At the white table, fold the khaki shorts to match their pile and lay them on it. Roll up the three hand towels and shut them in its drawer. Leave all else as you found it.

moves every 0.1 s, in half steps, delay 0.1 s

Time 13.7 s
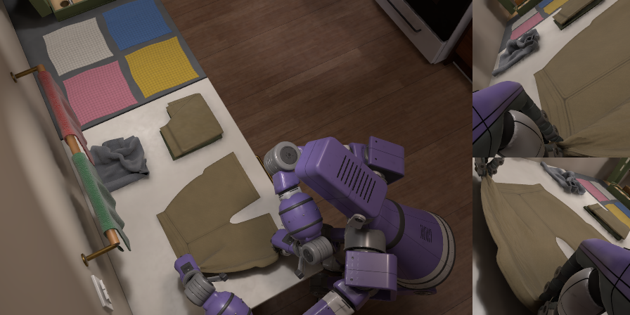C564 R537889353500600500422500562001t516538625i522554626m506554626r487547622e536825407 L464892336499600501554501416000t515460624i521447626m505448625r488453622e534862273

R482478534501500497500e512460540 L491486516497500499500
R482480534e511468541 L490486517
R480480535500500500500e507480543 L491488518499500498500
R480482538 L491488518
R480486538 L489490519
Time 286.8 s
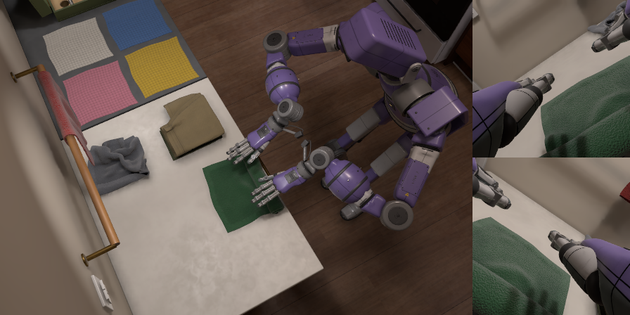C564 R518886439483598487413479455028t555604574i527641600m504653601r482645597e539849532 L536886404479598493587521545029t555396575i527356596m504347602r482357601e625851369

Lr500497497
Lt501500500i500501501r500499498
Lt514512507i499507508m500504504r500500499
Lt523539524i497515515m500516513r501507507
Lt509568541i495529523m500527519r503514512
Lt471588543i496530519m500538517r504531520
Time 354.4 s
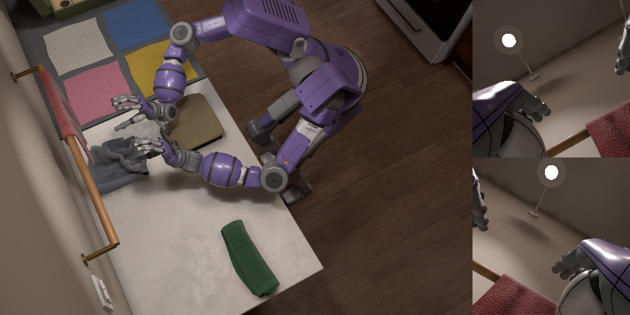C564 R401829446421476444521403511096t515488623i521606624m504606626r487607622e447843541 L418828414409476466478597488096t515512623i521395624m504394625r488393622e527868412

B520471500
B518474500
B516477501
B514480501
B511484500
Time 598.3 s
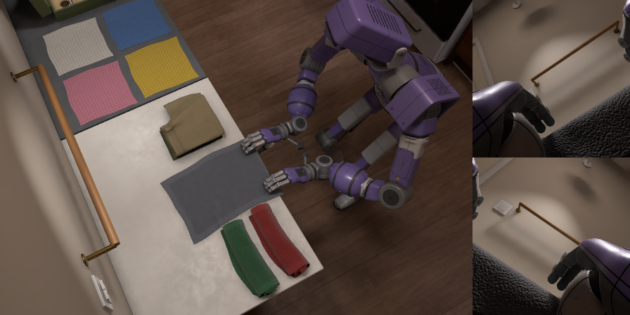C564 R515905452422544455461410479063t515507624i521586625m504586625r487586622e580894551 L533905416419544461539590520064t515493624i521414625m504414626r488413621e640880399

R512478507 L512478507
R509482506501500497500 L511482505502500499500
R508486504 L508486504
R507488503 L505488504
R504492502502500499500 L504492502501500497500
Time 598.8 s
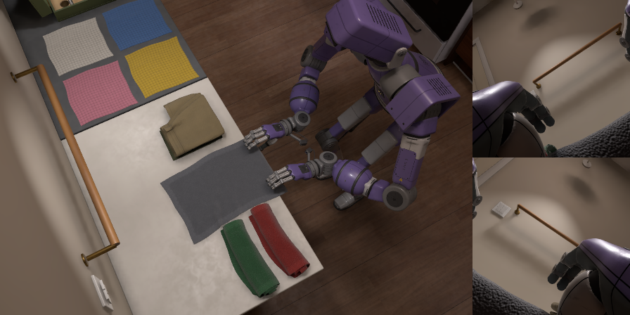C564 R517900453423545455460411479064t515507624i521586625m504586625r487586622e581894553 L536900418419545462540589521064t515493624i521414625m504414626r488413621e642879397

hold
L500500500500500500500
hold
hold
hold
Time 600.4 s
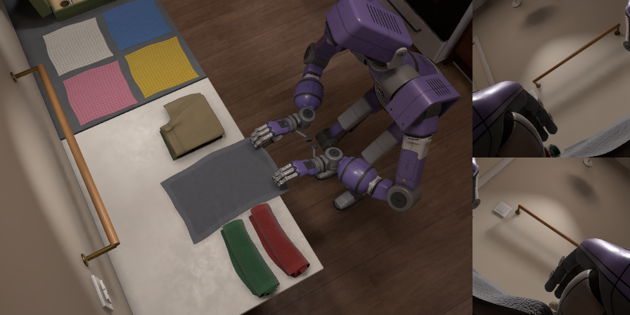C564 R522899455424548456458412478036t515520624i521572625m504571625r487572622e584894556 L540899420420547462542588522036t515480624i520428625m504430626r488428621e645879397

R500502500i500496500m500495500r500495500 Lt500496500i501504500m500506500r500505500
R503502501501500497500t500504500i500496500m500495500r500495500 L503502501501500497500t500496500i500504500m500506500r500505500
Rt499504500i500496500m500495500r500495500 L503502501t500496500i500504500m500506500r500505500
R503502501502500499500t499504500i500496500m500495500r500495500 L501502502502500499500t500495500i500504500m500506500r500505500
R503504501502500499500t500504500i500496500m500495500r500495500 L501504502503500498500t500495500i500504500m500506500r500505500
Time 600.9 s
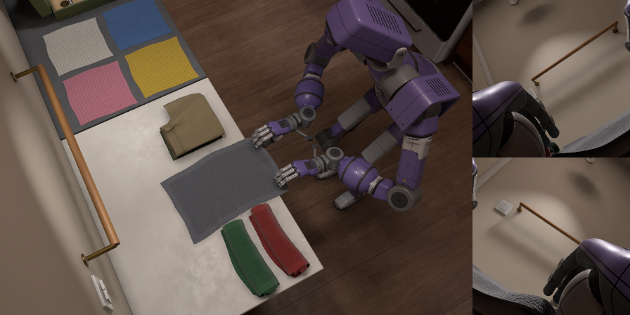C564 R523900456425549456456413477024t515526624i521565625m504563625r487564622e585894557 L541900420421549463544587522022t515474624i521434625m504439626r488436621e646879397

R501504502502500496500t500504500i500496500m500495500r500495500 L501504502502500496500t500495500i500504500m500506500r500505500
R500504500t500504500i500495500m500495500r500495500 L500504500502500496500t500495500i500504500m500506499r500505500
R500504500502500496500t500505500i500495500m500495500r500494500 L500504500502500496500t500495500i500504500m500506499r500505500
R500506500502500496500t500505500i500495500m500495500r500494500 L500504500502500496500t500495500i500504500m500506500r500505500
R500506500502500496500t500505500i500495500m500495500r500494500 L500504500502500496500t500495500i500505500r500505500
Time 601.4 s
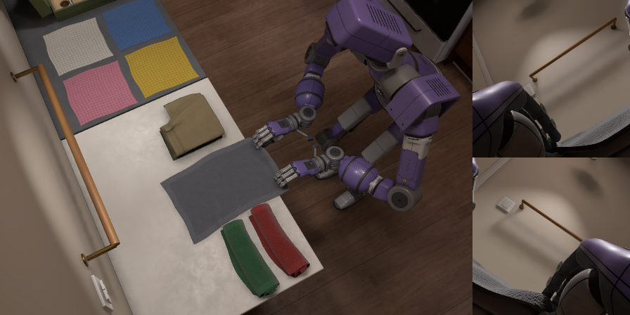C564 R523901456426553457453415475009t515532624i521558625m504555626r487555622e585894557 L541901421423553464547585525006t515466625i521441625m504449625r488445622e646879397

R500504500502500496500t500505500i500495500m500494500r500494500 L500504500502500496500t500495500i500505500m500504500r500505500
R500502500t500506500i500494500m500494500r500494500 Lt500494500i500505500r500505500
Rt500507499i500493499m500494499 Lt500494499i500505500m500503499r500505500
Rt501509499i500492498 Lt500492499i500506500r500504500
Rt502512497m500495498 Lt500496499i500507499
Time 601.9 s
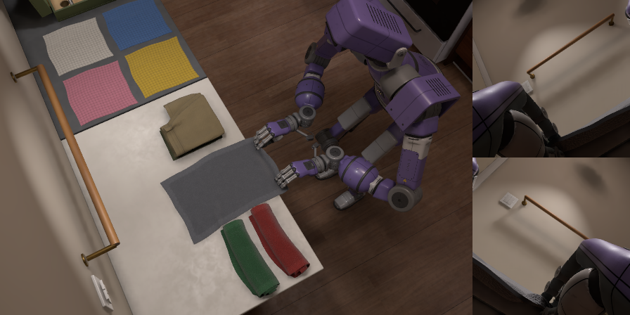C564 R523902456427554458452416475003t514533626i521554626m504550627r487547622e585894557 L541902421424554464548584525000t515464625i521446626m504450627r488452622e646879397

Rt504528489i498485493m501491495 Lt500495499i500505499
Rt506542479i497476488m502486492 Lt502479492i498512495m501508496
Rt507545475i497474487m502484491 Lt504463483i497519491m501512494
Ri498474487 Lt506454474i497526486m502515491
hold
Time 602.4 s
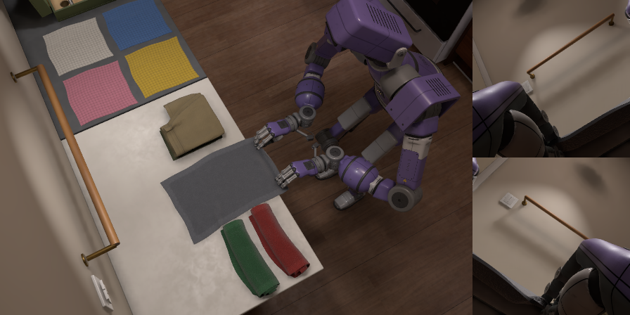C564 R523902456427554458452416475000t514536625i521551626m503550627r487547622e585894557 L541902421424554464548584525000t516463625i522448626m507451627r488453622e646879397

hold
Rt507546475i497474487
hold
Ri497474486
Ri497474486
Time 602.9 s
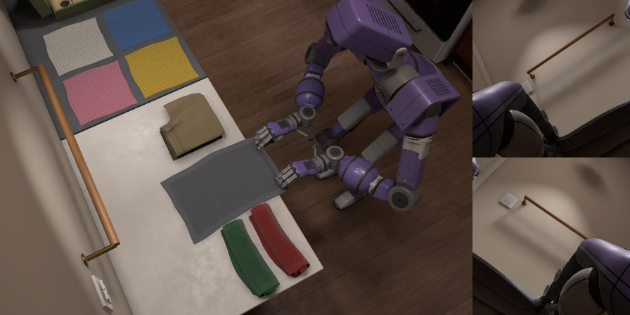C564 R523902456427554458452416475000t514535625i521550626m504550627r487547622e585894557 L541902421424554464548584525000t514461625i521448626m503451626r488453622e646879397

R498498501501500497500 L499500498501500497500
R497496499503502493500t507546474 L499496498503500493500
R496492498507500488500 L498492497505500489500e494488487
R496486498510500483500 L495488496509500484500
R494484499513500479500e478496496 L493484497510500479500
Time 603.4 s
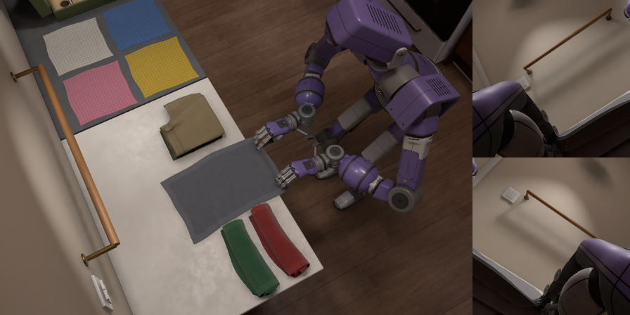C564 R522901456432562461445421471000t514535625i521550626m504550627r487547622e584894556 L540901420429561467554579529000t514461625i521448626m503451626r488453622e645877394

R493484497512500478500e470494491 L493484497513500477500
R492486496512500475500 L492484496513500477500
R491486497514500474500 L492486496512500475500
R492488496514500474500 L492488496514500474500
R492490496512500475500 L492488496514500474500
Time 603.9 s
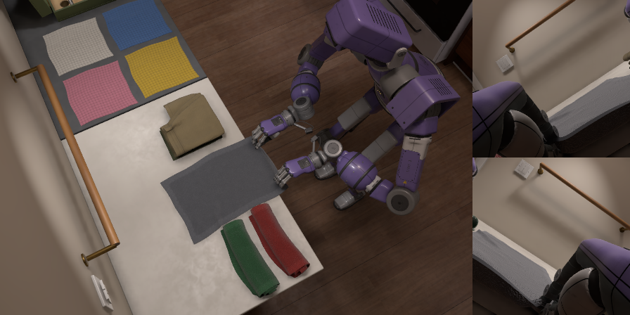C564 R521898455450581470428442463000t514535625i521550626m504550627r487547622e576892552 L539898420447581476572558538000t514461625i521449626m503451626r488453622e641873391

R492490496512500475500 L492490496514500474500
R491490497515500476500 L492492496512500475500
R489490495515500476500 L491490494512500475500e469476487
R489490495514500474500 L489490495514500474500e467474486
R489492495514500474500 L489492495515500476500e469478490
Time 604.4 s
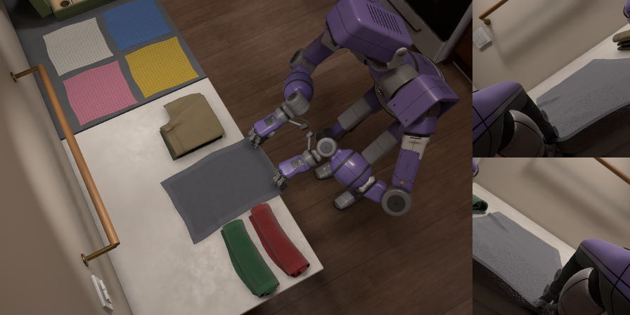C564 R519895454471594481417465457000t514535625i521550626m504550627r487547622e567890543 L537896419468594487583535544000t514461625i521449626m503451626r488453622e633868388

R489494495514500474500 L491494494514500474500
R491494494512500475500 L491494494512500475500
R489494495512500475500e467480465 L488494493513500477500
R488496493515500476500 L488496493515500476500
R487498494515500476500 L488496493514500474500
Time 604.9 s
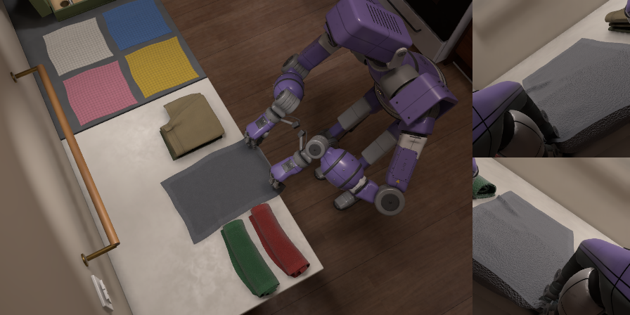C564 R518895453491599492412489454000t514535625i521550626m504550627r487547622e558885533 L535894418488599498588512546000t514461625i521449626m503451626r488453622e624863387

R488498493512500475500 L489498495512500475500
R489498495512500475500 L489498495512500475500
R489500495514500474500 L490500492514500474500
R489502495515500476500 L488502493513500477500
R488502493513500477500e466466475 L488502493513500477500
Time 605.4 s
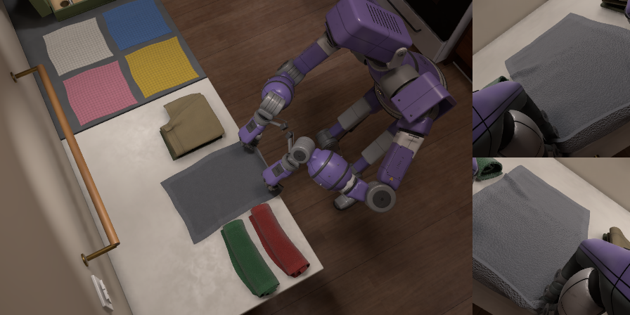C564 R515895452517598505413518454000t514535625i521550626m504549626r487547622e552880523 L533895417514598511587483546000t514461625i521449626m503451626r488453622e615859389

R488502493512500475500e463462481 L488504493514500474500
R488504496514500474500e470464477 L488504493512500475500
R489506495514500474500e472462476 L488504493512500475500
R488506493512500475500e471458478 L488504493512500475500
R486506493513500477500e471456478 L488506493513500477500
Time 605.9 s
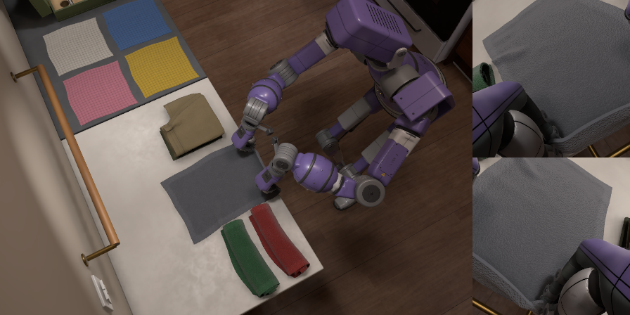C564 R513895451538591516419541458000t514535625i521550626m504549626r487547622e544869517 L531895416535591522581459543000t514461625i521449626m503451626r488453622e605855393

R486506493513500477500e473454475 L487508492513500477500
R486506493512500475500e477454472 L487508492512500475500
R486506493512500478500e482454469 L486506493512500478500
R486506493511500481500e486456468 L486506493511500481500
R487504494509500484500e490462471 L487506492509500484500
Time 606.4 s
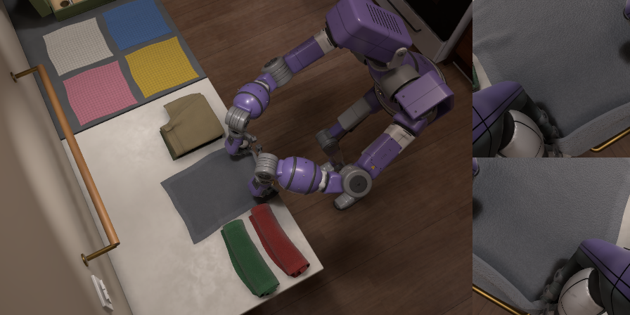C564 R510897449557578526431563464000t514535625i521550626m504549626r487547622e538857509 L528897414554578533569437536000t514461625i521449626m503451626r488453622e594851400

R488504496507500488500e494470477 L491504494507500488500
R493504497503500493500e497480485 L493502497503500493500
R497502499501500497500 L496502498501500497500
hold
L502500499
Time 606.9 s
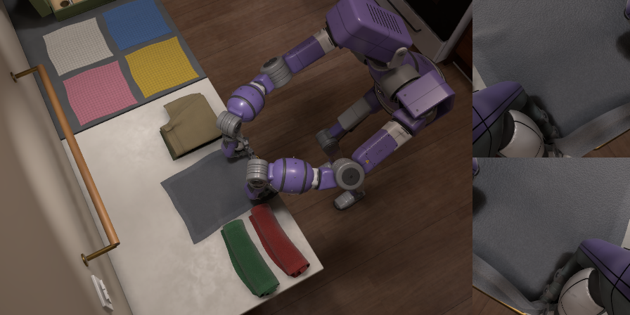C564 R509897449561574528434567465000t514535625i521550626m504549626r487547622e537852505 L527897414558574534566433534000t514461625i521449626m503451626r488453622e590848403

hold
hold
R494500499 L496500498
R491500497 L492502496
R491500494e494484494 L489502495
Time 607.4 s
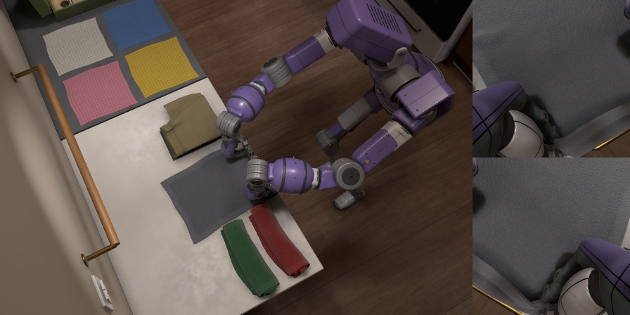C564 R508897448561574528434567465000t514535625i521550626m504549626r487547622e537851504 L526897413558574534566433535000t514461625i521449626m503451626r488453622e590848404

R492502496e493482497 L491502494
L495500496
hold
hold
hold
R497498499494500513500t507546476i497475487 L499498498492500513500t507458476i497524488m502514492
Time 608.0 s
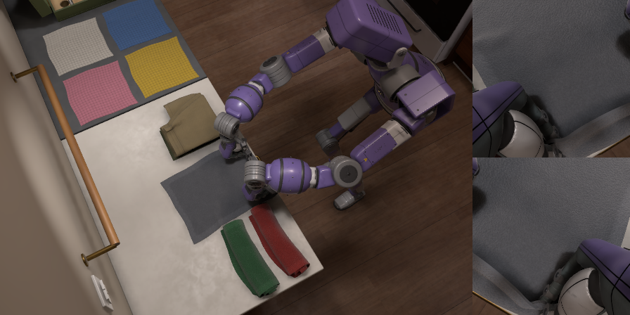C564 R507897447561574528434567465000t514535625i521550626m504549626r487547622e536849504 L525897412558574534566433534000t514461625i521449626m503451626r488453622e588847405

R497496499486500526500t505532485i498486493m501495495r499507501e491528554 L499496498486500526500t505471485i498513493m501505495r499493501
R498496501482500531500t502504497i500508500m500511499r499517501 L499494498483500533500t502499497i500492499m500487500r499483501
R498496501482500531500t501485499i499521501m500522500r500525500 L499496498483500533500t501519500i500480500m500478499r499472502
R497496499482500531500t501480499i499523499m500519499r500518500 L496496498485500532500t502524500i502476500m501481499r500480500
R496494498482500531500t501480500i499520498m500517499r501509499 L496496498485500532500t501522501i501481500m501484499r501491498e540512470
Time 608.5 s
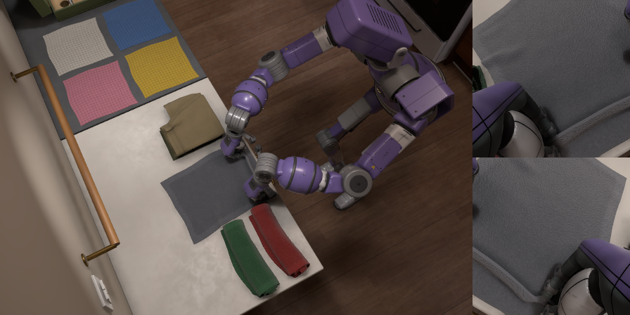C564 R505897447538591516419541458027t515526624i521568626m504568626r487570623e535857518 L523897411535591522581459542027t515474624i521432626m504432625r487428623e600853396

R496494498482500531500t500492500i500508499m500508500r501506499 L496494498482500531500t500509500i501492500m501493500r501496498
R498496497484500530500 L497496499484500530500t500501500i500499500
R496500498486500526500 L496498498486500526500
R495502496488500522500t500501500i500499500 L495502496488500522500i500501500
R492504496489500519500i500499500 L493504497490500521500i500501500
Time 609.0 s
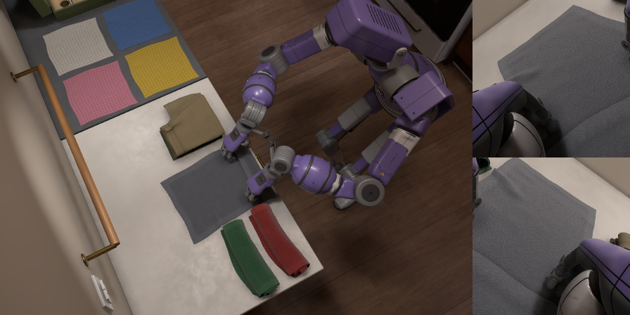C564 R503896446515599504412515454043t515517624i521576625m504576626r488576622e537862527 L522896410512599510588485546042t515482624i521424625m504425625r488425622e609857391

R492504496489500519500 L493504497492500520500
R493504497491500518500 L492504496491500518500
R493504497491500518500e503508519 L492504496489500519500
R493504497489500519500 L493504497489500519500
R495502496491500518500 L493502497491500518500
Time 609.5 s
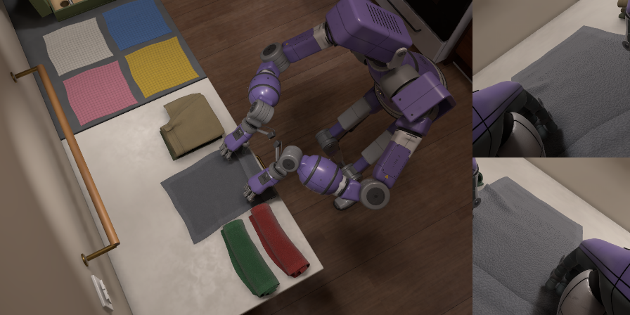C564 R501897444496600494412494454042t515518624i521575625m504576626r488576622e538865533 L519897409493600500588506546042t515482624i521425625m505425625r488424622e614860390

R496502498495500511500 L496502498495500511500
R499502498498500504500
hold
R500500500
hold
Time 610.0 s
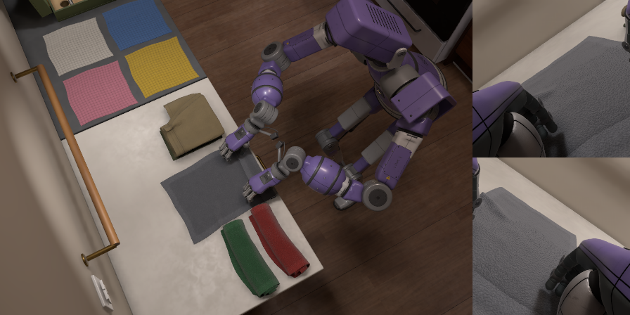C564 R500898444489599491412486454042t515518624i521575625m504576626r488576622e539866534 L518898409486599497588514546042t515482624i521425625m505425625r488424622e615861390

hold
R501494502 L501494502498500501500
R501488502499500503500 L503488501
R501484502498500504500 L503484501498500504500
R503484501 L501484502
R503484501499500503500 L502486503499500503500
R503486501499500503500 L503486501499500503500
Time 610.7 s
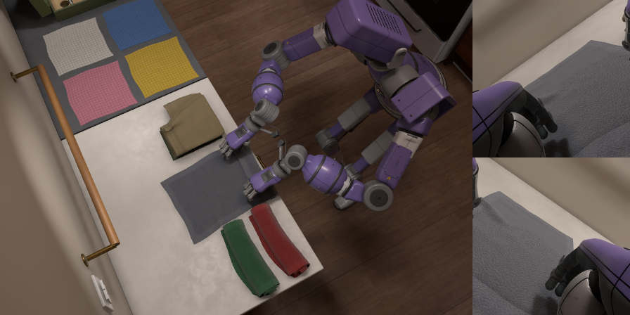C564 R500894444488599490413484454042t515518624i521575625m504576626r488576622e538866534 L518894409484599496587516546042t515482624i521425625m505425625r488424622e616861389

R503492501 L503492501
hold
hold
hold
R507500503501500497500 L507500503501500497500
R514500507502500496500 L514500507501500494500
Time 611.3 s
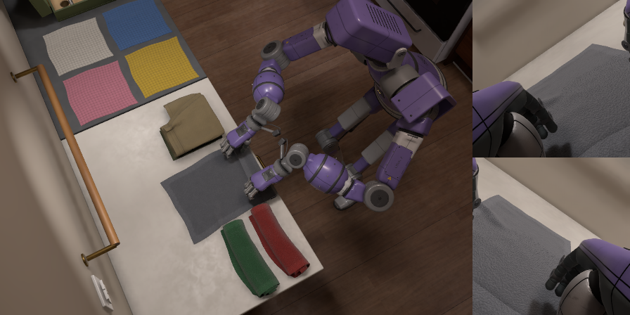C564 R501893444487599489413483454042t515518624i521575625m504576626r488576622e538866534 L519893409483598495587517546042t515482624i521425625m505425625r488424622e616861389

R521500513504500495500 L522498512503500493500
R527502515503500493500 L527500515504500495500e510494493
R530500516503500493500 L529500514504500495500
R530500516 L529500514
R527502515 L527502515501500497500
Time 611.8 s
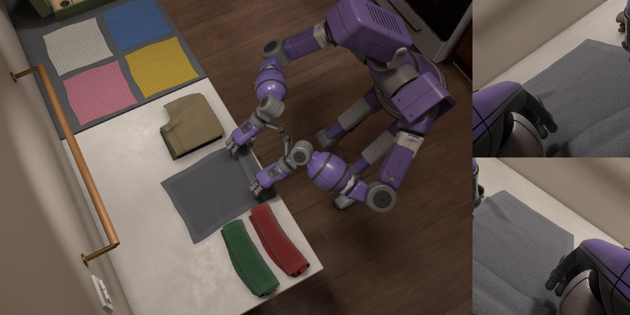C564 R508893448492599492412489454042t515518624i521575625m504576626r488576622e539867537 L526893413488599498588512546042t515482624i521425625m505425625r488424622e619860388

R526502514 L526502514
R526508514496500505500e506506520 L526508514496500505500
R523518513493500512500 L525516512493500514500
R518526509491500518500 L519526511491500518500
R513530506488500522500 L512532507488500522500
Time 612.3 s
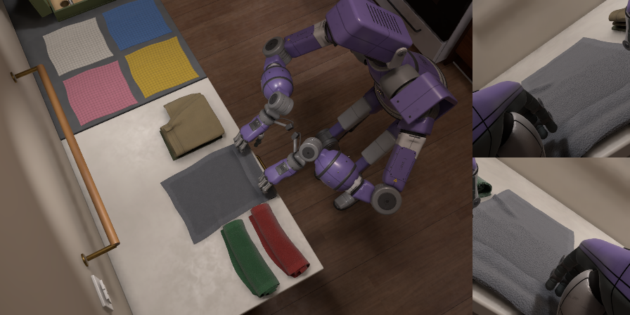C564 R514895451486598488413482454042t515518624i521575625m504576626r488576622e542870543 L532895416482598494587519546042t515482624i521425625m505425625r488424622e626864387

R507530503489500519500 L505532504489500519500
R504526502493500514500 L504526502493500514500
R501518502495500511500 L501518502497500509500
R500514500497500507500 L500514500496500505500
R500508500 L500508500
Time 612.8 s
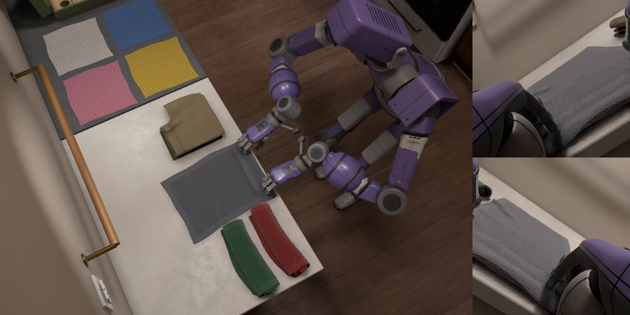C564 R515902452472594481417466456042t515518624i521575625m504576626r488576622e547874547 L533902417469594488583534544042t515482624i521425625m505425625r488424622e631869389

hold
Lm499500500
Rm500499499
hold
hold
Rm500499500
L500502500
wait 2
R502506503492500513500 L504506502493500514500e516506502
R508510504485500527500 L509512503487500528500
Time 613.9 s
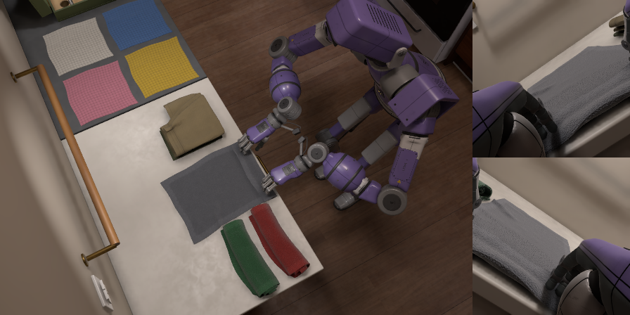C564 R515902452470593481417465457042t515518624i521575625m504575625r488576622e548875548 L533902417467593486583536543042t515482624i521425625m504425625r488424622e632869389

R513514506482500534500e531524525 L513514506483500533500
R513512506482500534500e529522522 L512514507482500534500
R511514505482500534500 L511514505482500534500m501501500
R511514505482500534500m500499501 L509512506482500534500
R509512503483500533500 L509512506483500533500
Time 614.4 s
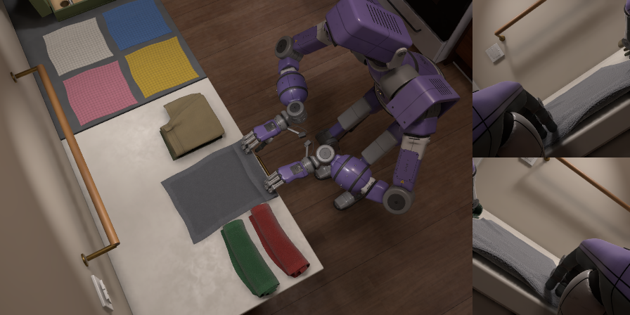C564 R517905453442574466434433466042t515518624i521575625m504576625r488576622e557881554 L535905417439574472566567534043t515482624i521424625m504424625r488424622e641877394

R509512503484500530500 L509512506485500532500m500502500
R509510503486500526500 L508512504486500529500i500501500e508514516
R509510503487500523500 L509510506487502523500
R509508503491500516500m500499499 L509506506491502516500
R509504503496498508500 L509504506496500508500
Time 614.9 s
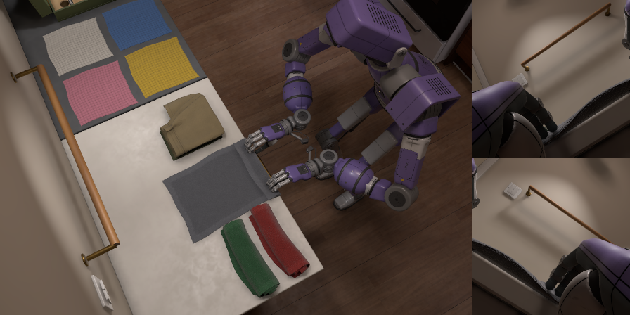C564 R518906453428555459451417475042t515518624i521576625m504575626r488576622e563885554 L536906418425555465549583525042t515482624i521424626m504424626r488424622e644880398

R508502504 L508502504i500502500
R509500506 L508502504
R509500506500502500500 L511502505
R508500504 L511500505i500502499
R504500502 Lm499502499
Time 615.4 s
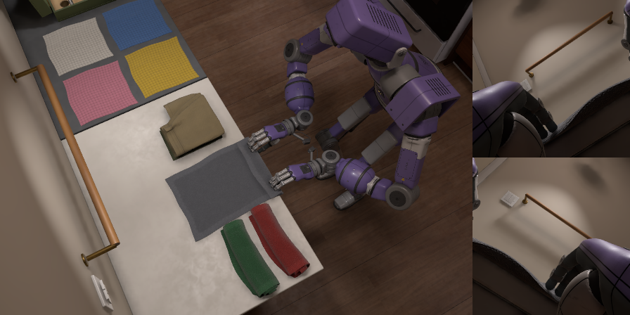C564 R521906455426553458453415476042t515518624i521576625m504575625r488576622e564885555 L539907420424553464547585525042t515482624i521425625m504424626r488424622e645881399

R501500502
L500502500
Lm500501500
Rt500502500i500498500m500497499r500497500 L500500500499500503500t500498500i500502500m500503500r500503500
R499498498498500504500t500505500i500495500m500495500r500495500 L497498499497500507500t500496500i500504500m501505500r500505500
